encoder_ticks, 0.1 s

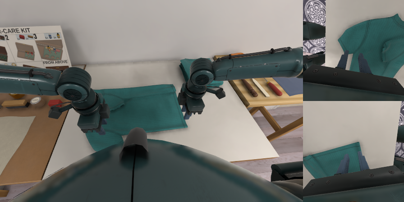R joints 93 48 -110 121 83 -74 -16, 371 -174 863, -1 1 -100, -100 1 1, 27. L joints 100 44 -113 130 86 -73 -5, 327 147 889, -1 1 -100, 100 -1 -1, 31. Torso joints 378. Base. Head -6 52. Camera 104 -7 1299, 62 -6 -78, -10 -100 0
3106,2591,797,3420,2995,1212,1864,27,3185,2544,762,3522,3023,1213,1989,31,378,0,0,2048,1984,2635

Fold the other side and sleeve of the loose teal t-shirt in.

3106,2591,797,3419,2995,1212,1864,27,3177,2522,769,3563,3011,1210,2054,28,378,0,0,2048,1985,2635
